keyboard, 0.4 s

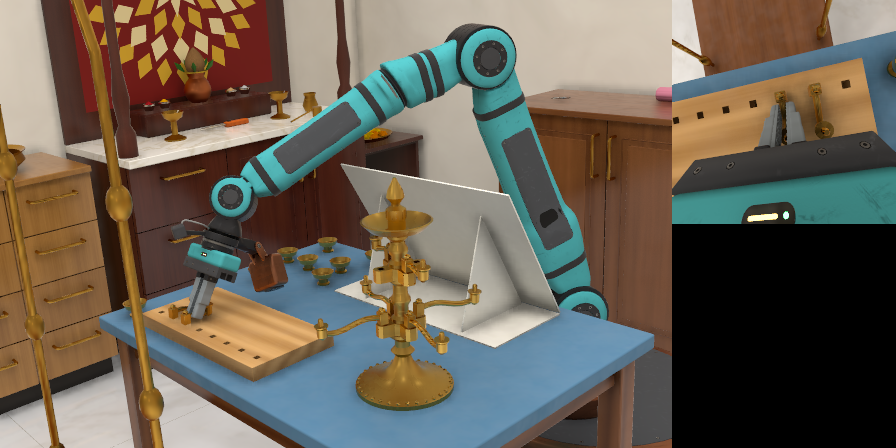R -306 598 1465, -37 86 -34, -67 0 74, 8. Base. Camera 642, -2 29 96, 100 7 0

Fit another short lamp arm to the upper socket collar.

> d1 r23 w1 x8
